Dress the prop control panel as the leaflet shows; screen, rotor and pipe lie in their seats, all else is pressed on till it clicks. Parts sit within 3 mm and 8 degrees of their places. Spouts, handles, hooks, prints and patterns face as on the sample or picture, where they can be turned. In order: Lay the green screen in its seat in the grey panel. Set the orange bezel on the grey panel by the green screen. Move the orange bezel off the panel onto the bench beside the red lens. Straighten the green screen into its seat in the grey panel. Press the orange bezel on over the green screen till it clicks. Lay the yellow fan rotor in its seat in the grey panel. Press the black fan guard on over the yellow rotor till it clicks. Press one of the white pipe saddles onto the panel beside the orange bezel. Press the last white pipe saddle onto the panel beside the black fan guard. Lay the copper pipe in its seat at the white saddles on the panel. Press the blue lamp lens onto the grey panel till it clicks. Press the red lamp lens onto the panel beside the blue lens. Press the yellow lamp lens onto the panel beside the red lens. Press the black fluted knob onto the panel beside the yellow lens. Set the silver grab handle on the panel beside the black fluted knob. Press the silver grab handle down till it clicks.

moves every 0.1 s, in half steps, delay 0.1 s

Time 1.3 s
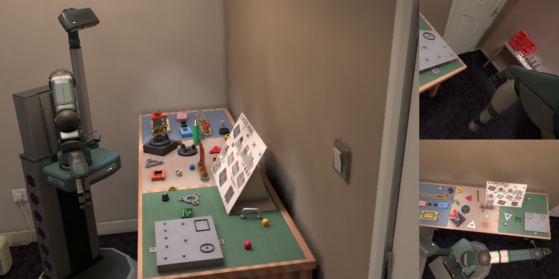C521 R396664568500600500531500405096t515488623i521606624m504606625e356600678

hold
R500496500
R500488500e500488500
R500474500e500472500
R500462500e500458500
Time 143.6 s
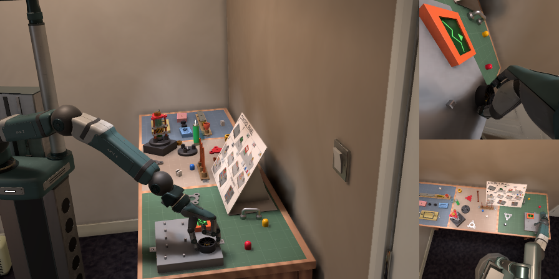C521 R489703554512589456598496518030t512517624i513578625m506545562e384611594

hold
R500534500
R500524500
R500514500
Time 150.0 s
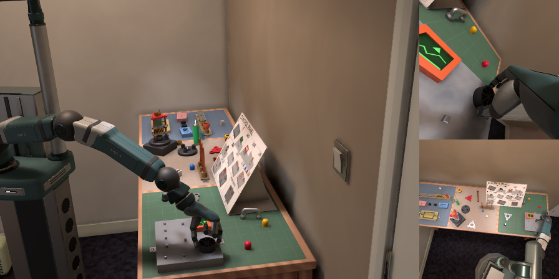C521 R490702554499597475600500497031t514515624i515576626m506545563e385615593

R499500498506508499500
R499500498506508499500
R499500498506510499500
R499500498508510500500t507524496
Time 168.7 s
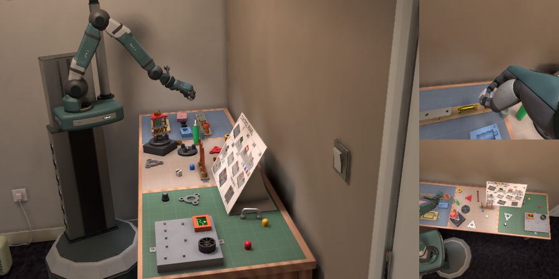C521 R468664829525581553591498459003t516535624i516561625m506545563e371558796

R501500496 B519499469
B525499458
R500500498 B531499450
B536498442
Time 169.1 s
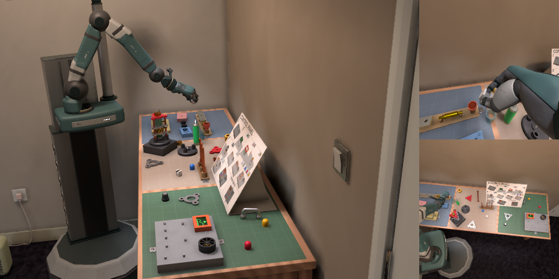C521 R473664811530581550588498452003t516535624i516561625m506545563e373558787

B540498433
R499498498 B544497427
B547497423
Rt505531485 B549496418
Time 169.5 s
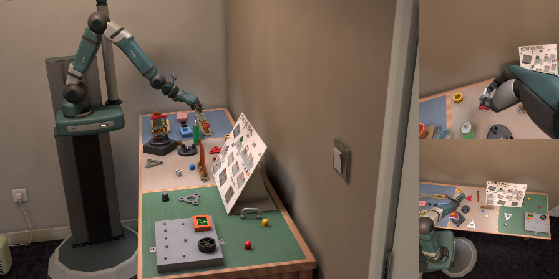C521 R479664769538581544577498437003t516535624i516561625m506545563e377558764

R499500498 B550496417
B551496417
B551496418
B549496418
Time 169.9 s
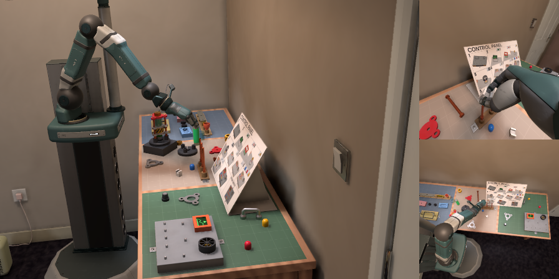C521 R475664715548581534560498420003t517535624i516561625m506545563e374558734

B547496422
B544497428
B540497435
B535497442
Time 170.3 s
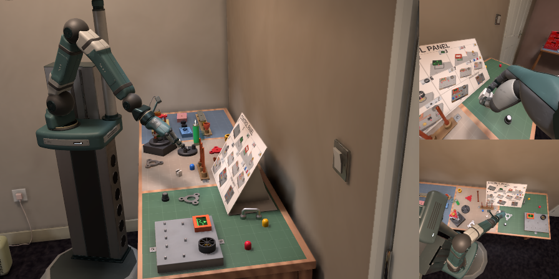C521 R459664665554581522540498409003t517535624i516561625m506545563e366558707

B531498450
B525498461
R501500502 B519499470
B512499479
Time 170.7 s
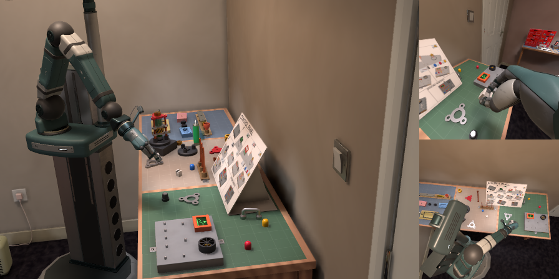C521 R443664635557581514526498404003t517535624i516561625m506545563e357558690

B506499490
R501498502
hold
hold
